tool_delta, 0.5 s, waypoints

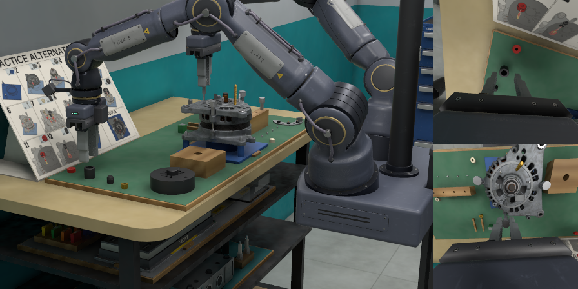R -30 366 1831, 1 100 0, -41 0 -91, 15. L -286 480 1559, 0 100 0, 28 0 96, 38. Base. Camera 547, 0 28 96, 100 -1 0

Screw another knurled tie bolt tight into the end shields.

R500500513500500500485 L500500500 B500500500
